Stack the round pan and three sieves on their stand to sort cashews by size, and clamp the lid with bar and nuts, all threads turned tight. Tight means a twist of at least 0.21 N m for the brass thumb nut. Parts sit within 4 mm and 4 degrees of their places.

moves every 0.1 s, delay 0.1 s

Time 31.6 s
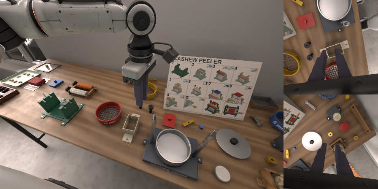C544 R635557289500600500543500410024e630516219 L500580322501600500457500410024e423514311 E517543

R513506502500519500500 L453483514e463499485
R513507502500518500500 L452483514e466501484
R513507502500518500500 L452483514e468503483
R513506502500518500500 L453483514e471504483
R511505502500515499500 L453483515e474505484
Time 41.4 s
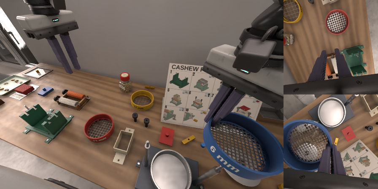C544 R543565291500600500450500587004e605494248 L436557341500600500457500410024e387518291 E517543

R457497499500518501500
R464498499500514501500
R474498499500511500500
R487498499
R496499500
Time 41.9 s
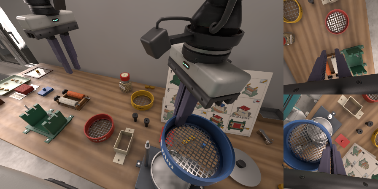C544 R523563290501600500478500598004e588487255 L436557341500600500457500410024e387518291 E517543

R500500500500500501500
hold
hold
R500513501
R499527502
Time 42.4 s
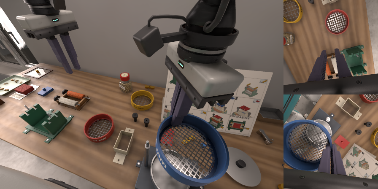C544 R522563290500600501479499598004e588487255 L436557341500600500457500410024e387518291 E517543

R499540501
R500548500e496512513
R500551500
R500551500
R500550500
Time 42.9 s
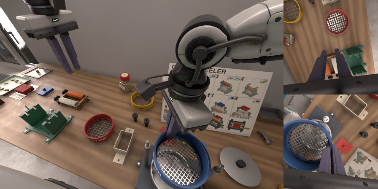C544 R521583291500600500479500598004e586493262 L436557341500600500457500410024e387518291 E517543

R500546500
R500536500
R500525499
R500517499
R500513500
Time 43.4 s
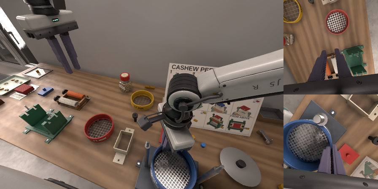C544 R521606291500600500479500598004e583502269 L436557341500600500457500410024e387518291 E517543

R500507500
hold
hold
R500501500500500500521
hold
hold
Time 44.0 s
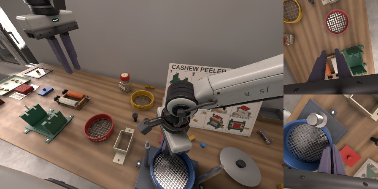C544 R521611291500600500479500598004e582504270 L436557341500600500457500410024e387518291 E517543

hold
hold
hold
R500492500 L503506499500499500500
R500479500 L508517498500498500500
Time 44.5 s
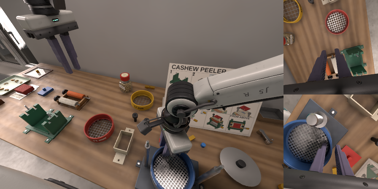C544 R521611291500600500479500598025e582504271 L436557341500600500457500410024e387518291 E517543

R503466500500499500500 L513530496500497500500
R507457500499498500500 L517539495500496500500
R519459499499496500500 L519544495500495500500
R536470498500494500500 L521546495500494500500
R548479497500493500500 L521546495500494499500e503508505
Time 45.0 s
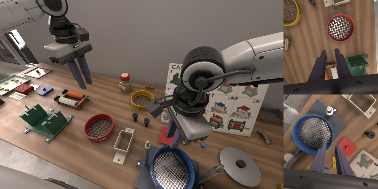C544 R527592290500600500475500597025e589497263 L444577339499600500463499407024e387523293 E517543

R552482497500493499500 L519547495500494499500
R551481497499493499500 L514547496501493500500
R550480498499493499500 L509548497500491500500
R551481498500493499500 L505542499500491499500
R551481498500493499500e526507465 L502533500500492499500
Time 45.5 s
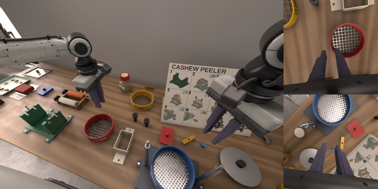C544 R555581289500600500462500593025e611498245 L452603337499600499477499403024e389529296 E517543

R551481498500493499500e522508467 L500521499501494500500
R551481498500493499500e519510469 L499509500
R551481498499493499500e517511472
R551480498499493499500e513510475 L500499500
R551480498500493499500e511510477
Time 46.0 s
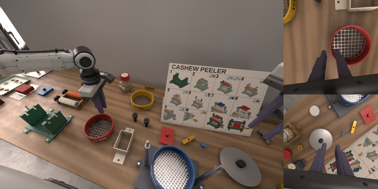C544 R583570288499600500450500587025e624504227 L452610337500600500484500401024e389532297 E517543

R551481498500493499500e509509480 L500500500
R550481498500493499500e506507484
R549481498500494499500e504505488
R544483498500494499500
R535487498500495499500
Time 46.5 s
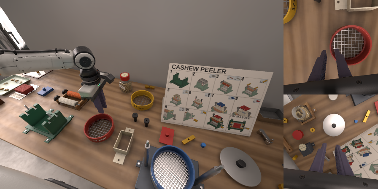C544 R607561287499600500440499580025e628509216 L452610337500600500484500401024e389532297 E517543

R522492499500497499500
R509496501
R502499501
hold
hold
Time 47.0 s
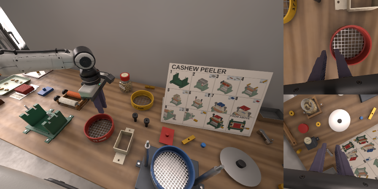C544 R618557287500600500436500577025e629510215 L452610337500600500484500401024e389532297 E517543

L499509500
L499519500
L499526500
L499527500e503506503
L500524500e503504503
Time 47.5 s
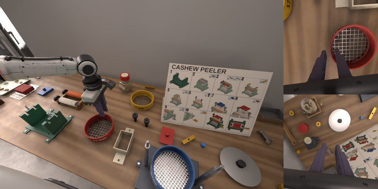C544 R618557287500600500436500577025e629510215 L452617337500600500484500401024e390535298 E517543

L500519500500500499500
L500511500
hold
hold
L500500500500500500476
L500500500
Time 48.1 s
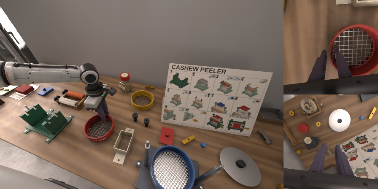C544 R618557287500600500436500577025e629510215 L452625337500600500484500401024e390537299 E517543

hold
hold
hold
hold
hold
hold
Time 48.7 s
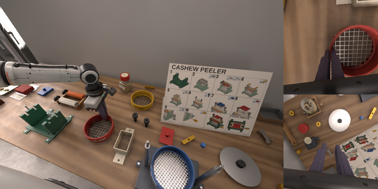C544 R618557287500600500436500577025e629510215 L452626337500600500484500401005e390537299 E517543

L500487500
L500472500
L500459500
L500452500
L501449499e498482496
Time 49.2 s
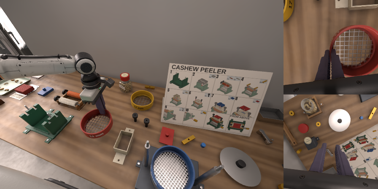C544 R618557287500600500436500577025e629510215 L452612337501600500484500401005e389534297 E517543

L503449498
L511452493500499501500
L519457488500498501500
L528464482499497500500
L535470478499497500500e519481511
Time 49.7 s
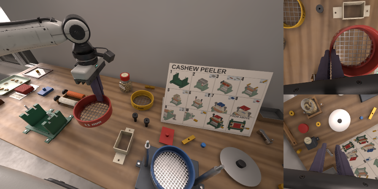C544 R618557287500600500436500577025e629510215 L458586333500600501486501401005e391525297 E517543

L537474476499497500500e524479512
L538475475499496500500e526481512
L538475475500496500500e528480511
L538476475500497500500e530479509
L540478474499497499500e532479508
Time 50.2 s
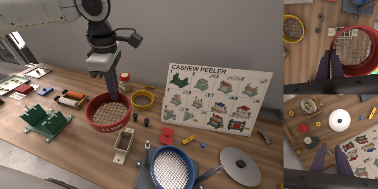C544 R618557287500600500436500577025e629510215 L478572320499600501493501400005e404514303 E517543

L541482474499496499500e535481507
L542488474500496499500e537482506
L542493473500496500500e540485505
L543495472499496500500e542486503
L543496472499496499500e543487500
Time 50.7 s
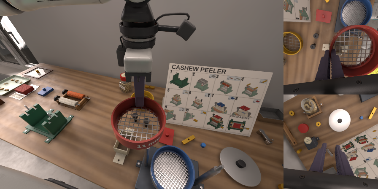C544 R618557287500600500436500577025e629510215 L501565306499600501500501400005e424503307 E517543

L543497472500496499500e542488497
L540497474500496499500e541490495
L533498478499497499500e534493495
L524498484499498499500
L512499492
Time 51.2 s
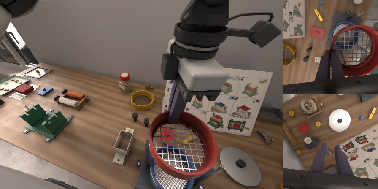C544 R618557287500600500436500577025e629510215 L522564292500600500507500400005e447497306 E517543

L504499498
hold
hold
L500514500
L501530499
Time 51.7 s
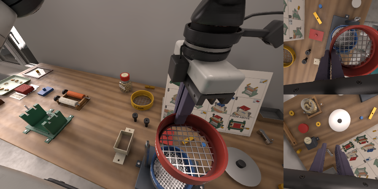C544 R618557287500600500436500577025e629510215 L524563291500600500508500400005e450497305 E517543

L501543500e505515508
L500550500e506518509
L500552500e507521509
L500550500e508521508
L500540500
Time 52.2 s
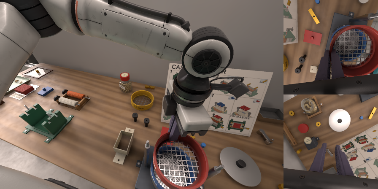C544 R618557287500600500436500577025e629510215 L524586291500600500508500400005e453506310 E517543

L500528499
L499519499
L499514500
L500507500
hold
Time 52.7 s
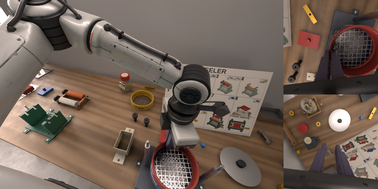C544 R618557287500600500436500577025e629510215 L524602291500600500508500400005e455513312 E517543

hold
L500502500500500500519
hold
hold
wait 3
L500492500
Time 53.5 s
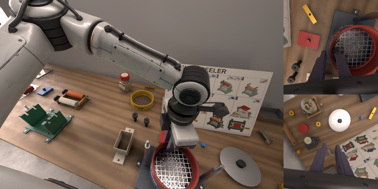C544 R618557287500600500436500577025e629510215 L524602291500600500508500400024e455513312 E517543

L500480500
L497474508500496500500
L491477521500490500500e483488498
L484486533500486500500
L480494542500485500500
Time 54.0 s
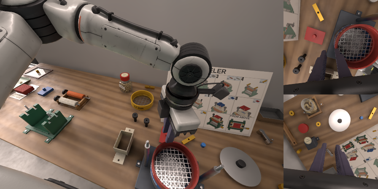C544 R618557287500600500436500577025e629510215 L522593297501600500517500401024e451509311 E517543

L478500547500484501500
L478502548500484501500
L478502547500484500500e479505501
L478502547500484500500e482503500
L478501548501484500500
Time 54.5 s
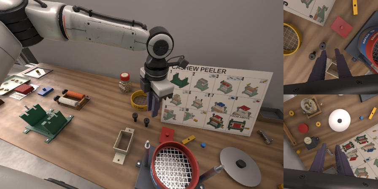C544 R618557287500600500436500577025e629510215 L509592322500600499546499411024e437511313 E517543

L478502548501484500500
L478502547501484500500
L479502547500485501500
L479502547500485501500e501506502
L479502547501484500500e503505502
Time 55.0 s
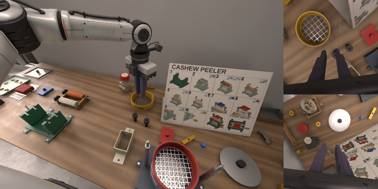C544 R618557287500600500436500577025e629510215 L497593348500600499570499429024e431516314 E517543

L478503547501484500500
L479505546501484500500
L483514538501484500500
L489528524501483501500
L495535512501485501500
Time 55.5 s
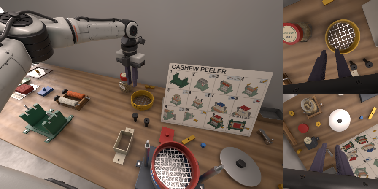C544 R618557287500600500436500577025e629510215 L486598370501600499588499453024e435522316 E517543

L499532505501489500500e503512502
L501521501501493500500
L500509500
L500502500
hold
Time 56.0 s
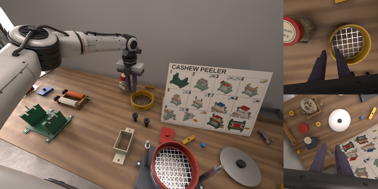C544 R618557287500600500436500577025e629510215 L486610372500600500594500467024e437528317 E517543

hold
L499509500
L499519500
L498526500
L499527501
L500524500
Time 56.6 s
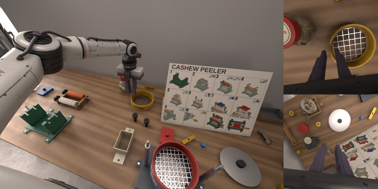C544 R618557287500600500436500577025e629510215 L485617372500600500594500467024e437532317 E517543

L500519500
L500510500
L500503500
hold
L500500500500500500476
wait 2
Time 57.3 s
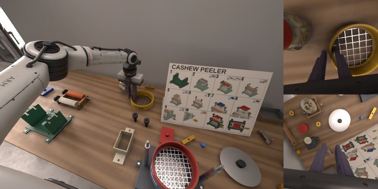C544 R618557287500600500436500577025e629510215 L485625373500600500594500467024e438536318 E517543

hold
hold
hold
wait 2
L500487500
L500472500e496482498
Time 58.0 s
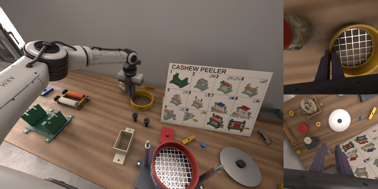C544 R618557287500600500436500577025e629510215 L485625373500600500594500467006e438536318 E517543

L500458500e495475497
L501451500e496475496
L501447499e496476495
L502448496500502500500e497475495
L506453486500505500500e494475494
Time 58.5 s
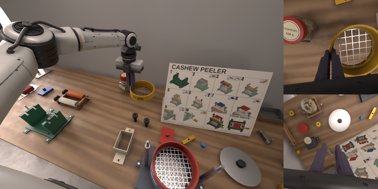C544 R618557287500600500436500577025e629510215 L485603372500600500594500467006e436525316 E517543

L511460474499509500500e491476492
L516470464499513500500
L519478458499515500500
L520481455499516500500
L520481454499516499500
